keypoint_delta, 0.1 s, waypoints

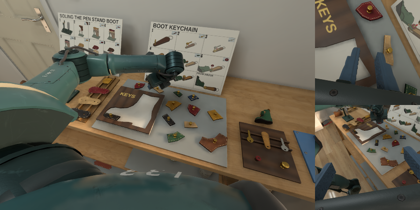R 354 131 18, -67 36 65, 69 -3 72, 110. L -20 415 508, -35 81 46, 80 1 59, 25. Base. Head 32 47. Camera 504, 0 73 68, 100 0 0

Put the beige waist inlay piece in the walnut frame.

R500500500 L534511533500500499501501499 B500500500 E497499
